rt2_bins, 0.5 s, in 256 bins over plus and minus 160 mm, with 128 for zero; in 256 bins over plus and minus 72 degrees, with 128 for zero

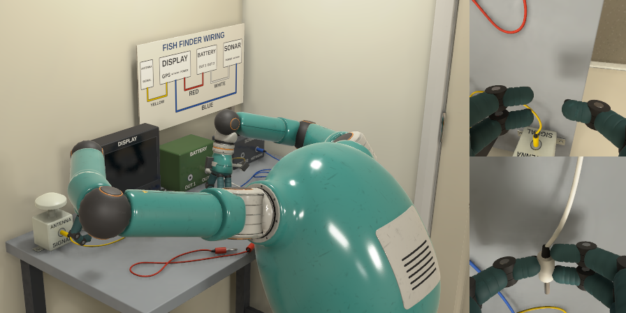R 428 -85 45, -5 27 -96, -89 42 16, 9, tips 0 -15 129, 12 10 131, -12 11 131. L 448 330 99, 19 -18 -96, 2 98 -18, 25, tips 0 21 130, 12 -21 131, -12 -20 130. Base. Camera -749 1293 869, 59 -73 -35, -78 -63 1

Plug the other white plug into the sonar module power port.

0 149 48 129 127 126 95 255 128 128 128 128 128 128 128 128 128 128 128 128 128 128 128 205 128 128 128 128 128 128 128 128 128 128 128 128
